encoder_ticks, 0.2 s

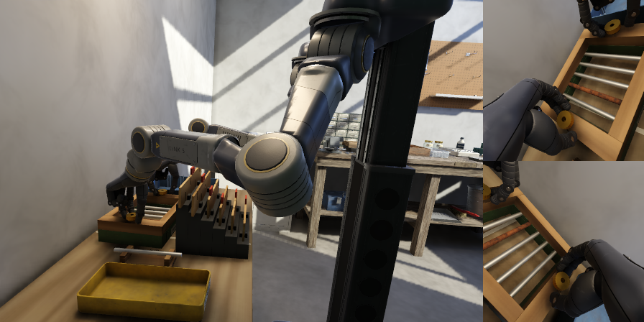R joints -60 30 56 85 -15 -65 -15, 532 -28 78, 0 0 -100, 96 29 0, 33, tips 15 22 124, 24 71 125, 6 71 125, -10 40 65, -21 39 58. L joints 56 49 -88 86 50 -52 -4, 531 172 77, 0 1 -100, -84 55 1, 34, tips 15 -23 125, 24 -71 126, 6 -71 126, -10 -41 65, -21 -39 58. Torso joints 655. Base. Camera 209 765 369, 9 -97 -21, -99 -10 7
1367,2386,2685,3012,1875,1304,1872,33,15,22,124,24,71,125,6,71,125,-10,40,65,-21,39,58,2683,2606,1043,3031,2622,1454,2008,34,15,-23,125,24,-71,126,6,-71,126,-10,-41,65,-21,-39,58,655,0,0,2048

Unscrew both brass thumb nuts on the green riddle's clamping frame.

1294,2419,2708,2985,1638,1323,2209,34,15,22,124,24,70,125,6,71,125,-10,41,66,-21,39,59,2643,2668,1060,2922,2914,1437,1620,34,15,-23,124,24,-71,126,6,-71,126,-10,-40,66,-21,-39,59,655,0,0,2048
